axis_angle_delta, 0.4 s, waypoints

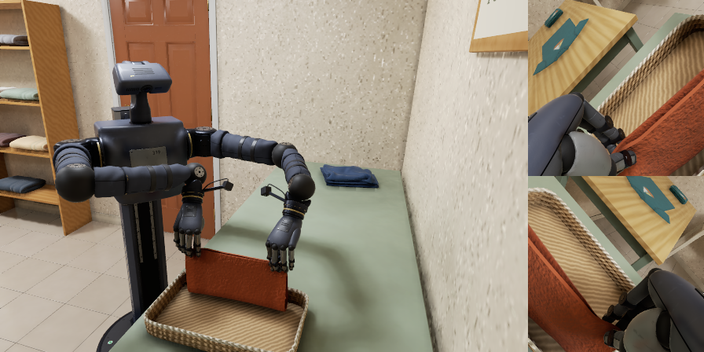R 478 25 151, 1 0 -100, 86 -51 1, 2, tips 11 35 125, 22 52 126, 1 52 127, -13 47 122, -28 49 110. L 656 183 153, 0 0 -100, -49 87 0, 1, tips 22 -34 125, 23 -53 126, 7 -48 126, -13 -47 122, -27 -49 109. Base. Camera 1338 -280 691, -81 49 -33, 52 86 2

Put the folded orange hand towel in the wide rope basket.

right position: 0.5 0.0 -0.3; rotation: 0.02 0.13 0.99 0.6; gripper: 0.0; thumb: 0.8 3.3 -1.5; index: -0.3 -1.9 -0.9; middle: 0.4 -1.3 -0.7; ring: 0.0 0.1 0.0
left position: 0.6 0.1 -0.3; rotation: -0.89 -0.10 -0.44 0.2; gripper: 0.0; thumb: -0.4 -3.4 -1.5; index: -0.4 1.9 -0.9; middle: -0.2 1.0 -0.5; ring: 0.0 -0.1 0.0; little: 0.0 0.0 0.0
base: 0.0 0.0 0.0
